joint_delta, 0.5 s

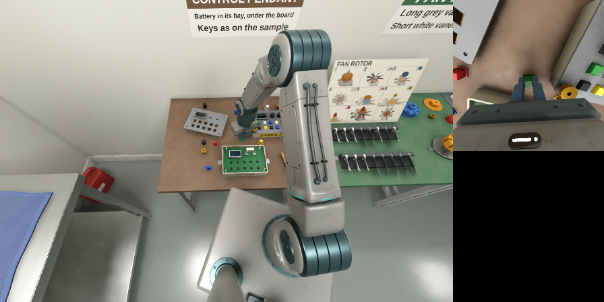R joints -28 51 6 107 -12 23 -2, 472 260 21, 0 0 -100, 70 -72 0, 15. Torso joints 572. Base. Camera -15 172 785, 45 16 -88, 33 -94 0

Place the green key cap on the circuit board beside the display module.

R463386491585548530587496 B500500500
